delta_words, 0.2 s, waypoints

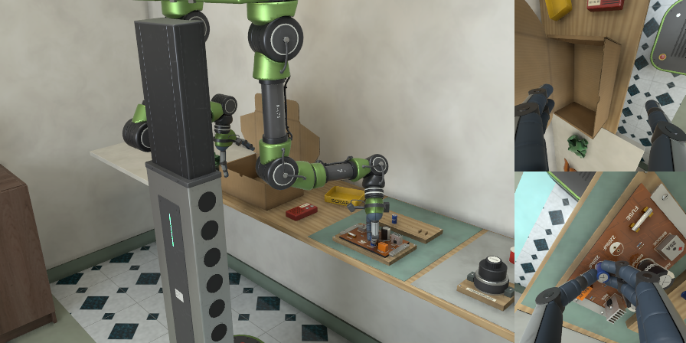R 337 850 1532, 2 100 7, 11 -7 99, 4, tips 0 -11 142, 12 10 145, -12 11 145. L -107 697 1919, 36 87 34, -64 50 -59, 126, tips 0 75 145, 12 -74 147, -12 -74 147. Base. Camera 1721, -2 36 93, 100 5 0

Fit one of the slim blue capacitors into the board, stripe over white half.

R up 2 tipaway 0 open 4t500497500i500502500m500502500 L right 0 tipaway 0 B500500500
